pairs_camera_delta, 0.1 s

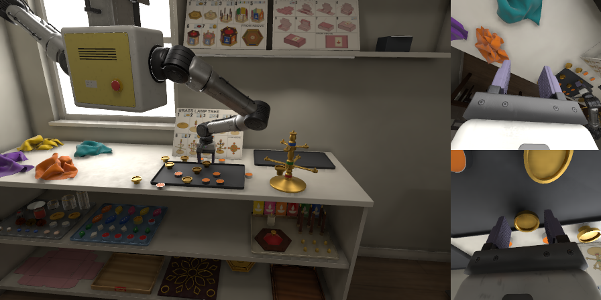R -102 57 1355, -1 94 35, -100 -4 7, 62. L -739 -320 1380, -1 94 35, 95 -10 30, 52. Base. Camera 570, 1 -94 -35

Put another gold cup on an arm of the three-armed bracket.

R: position x=+0 y=+9 z=+3 | L: position x=+0 y=+0 z=+0
